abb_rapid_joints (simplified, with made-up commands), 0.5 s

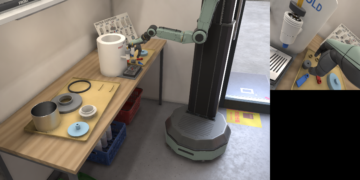R joints 78 2 96 -6 -53 9, 196 -535 877, 2 -13 -99, 9 -99 13, 33, tips 19 20 148, 19 92 150, 8 53 89, -13 49 80. Torso joints 772. Base. Camera 1676 371 1683, -71 -44 -55, -50 86 -4
MoveAbsJ [78.1,1.8,95.8,-5.6,-53.3,8.7], v10, fine, tool0;
g_MoveTo 32.9;
Set_thumb [19.2,20.4,148.4];
Set_index [19.5,92.1,149.6];
Set_middle [8.0,52.6,89.4];
Set_ring [-13.4,48.7,79.8];
Set_torso [771.6];
Set_base [0.0,0.0,0.0];

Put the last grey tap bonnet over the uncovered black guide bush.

MoveAbsJ [77.8,1.7,93.3,-6.2,-50.4,9.3], v30, fine, tool0;
g_MoveTo 32.7;
Set_thumb [19.4,20.2,148.4];
Set_index [19.9,91.6,149.6];
Set_middle [8.0,52.8,89.1];
Set_ring [-13.4,48.8,79.2];
Set_base [-0.2,0.0,0.0];
